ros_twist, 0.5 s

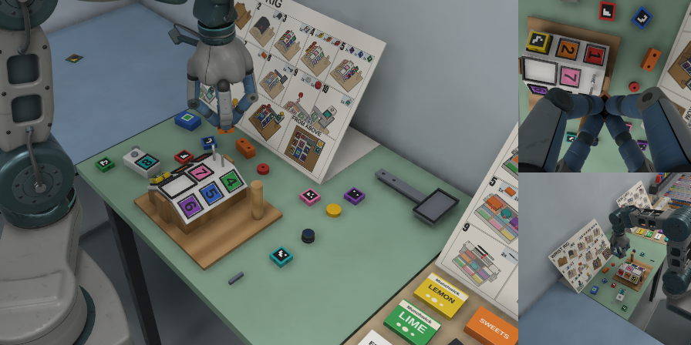R 493 97 170, 1 -1 -100, 84 -55 2, 11, tips 0 -15 156, 15 0 155, 0 15 156, -15 0 156. Base. Camera 16 -527 747, 49 55 -67, 74 -67 -1

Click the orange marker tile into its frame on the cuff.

twist: {linear: {x: -0.121, y: 0.133, z: -0.057}, angular: {x: -0.51, y: 0.12, z: 0.80}}
gripper: {position: 0.000}
thumb: {thumb_x: 0.000, thumb_y: 0.000, thumb_z: 0.000}
index: {index_x: 0.000, index_y: 0.000, index_z: 0.000}
middle: {middle_x: 0.000, middle_y: 0.000, middle_z: 0.000}
ring: {ring_x: 0.000, ring_y: 0.000, ring_z: 0.000}
cmd_vel: {linear: {x: 0.000, y: 0.000}, angular: {z: 0.000}}
